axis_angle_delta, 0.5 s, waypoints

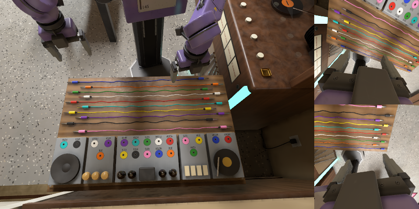R 424 -387 327, 0 0 -100, 0 -100 0, 94. L 586 -11 285, 0 0 -100, 0 -100 0, 94. Base. Camera 870 -209 802, -36 11 -93, 26 97 2

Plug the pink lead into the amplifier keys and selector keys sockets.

right position: 0.0 -0.2 -0.1; rotation: 0.87 0.49 0.02 0.1
left position: 0.1 -0.2 0.0; rotation: 0.83 0.56 0.05 0.1
base: 9.0 -0.9 -12.5
